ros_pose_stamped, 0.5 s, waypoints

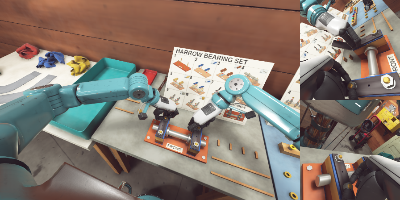R 444 -61 81, 1 -1 -100, -65 76 -1, 7, tips 17 31 107, 18 62 108, 7 44 74. L 444 79 81, 0 0 -100, -53 85 0, 7, tips 18 -31 107, 18 -63 108, 7 -44 74. Base. Camera 126 28 565, 61 24 -75, 36 -93 0
right_pose: {position: {x: 0.4439, y: -0.0611, z: 0.0813}, orientation: {x: -0.345, y: 0.939, z: -0.005, w: 0.003}}
right_gripper: {position: 0.0070}
right_thumb: {thumb_x: 0.0174, thumb_y: 0.0310, thumb_z: 0.1066}
right_index: {index_x: 0.0178, index_y: 0.0623, index_z: 0.1078}
right_middle: {middle_x: 0.0065, middle_y: 0.0437, middle_z: 0.0737}
left_pose: {position: {x: 0.4444, y: 0.0786, z: 0.0812}, orientation: {x: 0.273, y: -0.962, z: 0.000, w: 0.001}}
left_gripper: {position: 0.0069}
left_thumb: {thumb_x: 0.0177, thumb_y: -0.0315, thumb_z: 0.1067}
left_index: {index_x: 0.0180, index_y: -0.0630, index_z: 0.1083}
left_middle: {middle_x: 0.0065, middle_y: -0.0437, middle_z: 0.0738}
base: {forward: 0.0000, left: 0.0000, turn_left: 0.000}

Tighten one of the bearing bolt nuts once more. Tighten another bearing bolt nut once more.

right_pose: {position: {x: 0.4440, y: -0.0624, z: 0.0811}, orientation: {x: -0.264, y: 0.965, z: -0.005, w: 0.003}}
right_gripper: {position: 0.0000}
right_thumb: {thumb_x: 0.0202, thumb_y: 0.0524, thumb_z: 0.0942}
right_index: {index_x: 0.0225, index_y: 0.0413, index_z: 0.0945}
right_middle: {middle_x: 0.0065, middle_y: 0.0437, middle_z: 0.0707}
left_pose: {position: {x: 0.4444, y: 0.0778, z: 0.0813}, orientation: {x: 0.194, y: -0.981, z: 0.000, w: 0.001}}
left_gripper: {position: 0.0000}
left_thumb: {thumb_x: 0.0202, thumb_y: -0.0525, thumb_z: 0.0944}
left_index: {index_x: 0.0224, index_y: -0.0409, index_z: 0.0944}
left_middle: {middle_x: 0.0065, middle_y: -0.0437, middle_z: 0.0708}
base: {forward: 0.0000, left: -0.0001, turn_left: 0.000}
